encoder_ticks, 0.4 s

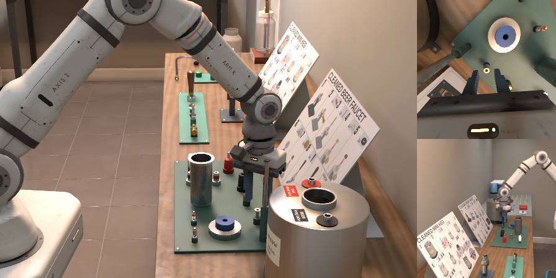R joints -29 38 100 0 42 -35, 545 271 876, 1 0 -100, -91 42 -1, 32. Torso joints 489. Camera 546 -947 1556, -8 91 -40, 100 10 1
1714,2485,3180,2043,2524,1646,32,489

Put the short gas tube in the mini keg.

1713,2496,3180,2043,2513,1648,32,489
